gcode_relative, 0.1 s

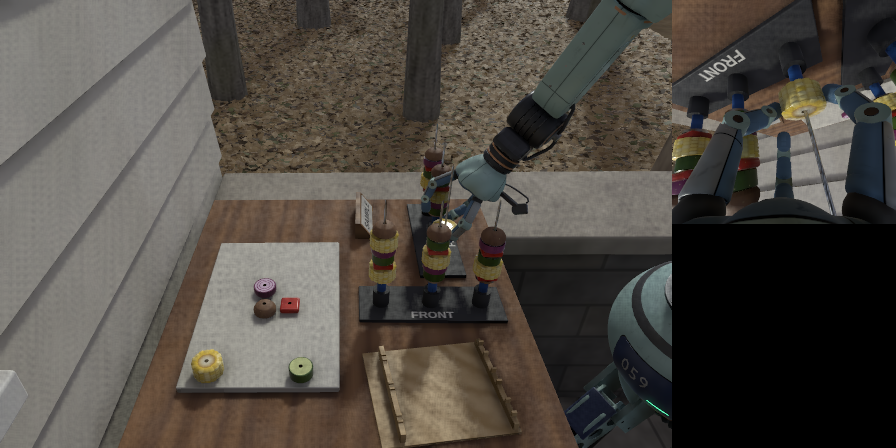R 221 -369 95, 45 -27 -85, 89 22 41, 50, tips 0 -9 147, 45 27 148, -33 19 147. Base. Camera 724 313 656, -31 -76 -57, -92 38 -1

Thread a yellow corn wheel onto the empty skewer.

G91 G1 X0.0 Y0.0 Z0.0 A0.0 B0.0 C0.0 S53.2
M100 (thumb) 0.0 1.1 -1.2
